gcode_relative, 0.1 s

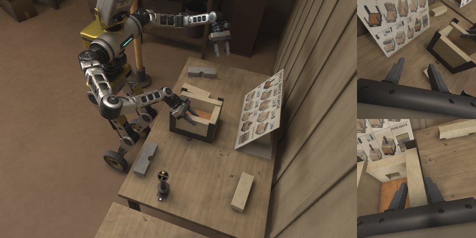R 574 -120 140, 78 11 -61, 13 -99 0, 42. L 549 289 268, 54 -54 -65, -71 -70 0, 52. Base. Camera 856 -931 1193, -26 57 -78, 89 46 3

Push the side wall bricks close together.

T1 G91 G1 X0.0 Y0.0 Z0.0 A0.0 B0.0 C0.0 S46.9
